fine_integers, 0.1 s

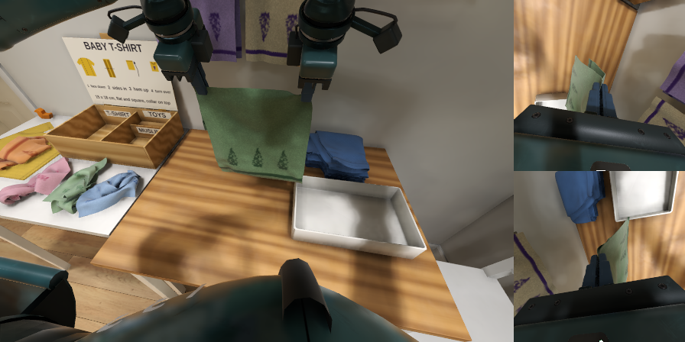R 507 -17 1125, 44 0 -90, -90 -1 -44, 3. L 505 202 1124, 45 1 -90, 90 1 45, 2. Base. Head 10 45. Camera 109 14 1293, 70 12 -71, 17 -98 0
50746,-1704,112532,-19792,19557,-4557,304,50534,20214,112388,19567,19774,4685,237,0,0,0,1744,7840

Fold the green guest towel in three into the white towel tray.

50776,-3913,114203,-19312,19420,-5068,510,50573,17900,114153,19277,19307,5225,56,0,14,2,1721,7844
